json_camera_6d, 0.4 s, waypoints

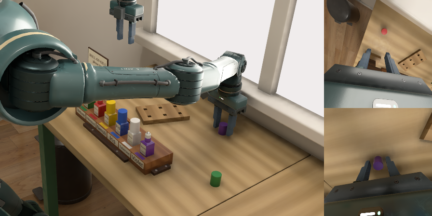R 182 58 1314, -5 86 50, -62 -42 66, 44. L -124 -237 1496, -7 87 49, 78 36 -51, 40. Base. Camera 699, 7 -87 -49
{"right": {"position": [0.182, 0.058, 1.314], "rotation": [-0.783, 0.278, -0.557, -0.620, -0.423, 0.661], "gripper": 0.044}, "left": {"position": [-0.124, -0.237, 1.496], "rotation": [0.622, -0.346, 0.703, 0.780, 0.356, -0.515], "gripper": 0.040}, "base": [0.000, 0.000, 0.000]}

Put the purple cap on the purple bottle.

{"right": {"position": [0.182, 0.058, 1.314], "rotation": [-0.783, 0.278, -0.557, -0.620, -0.424, 0.660], "gripper": 0.004}, "left": {"position": [-0.124, -0.237, 1.496], "rotation": [0.622, -0.346, 0.703, 0.780, 0.356, -0.515], "gripper": 0.040}, "base": [0.000, 0.000, 0.000]}
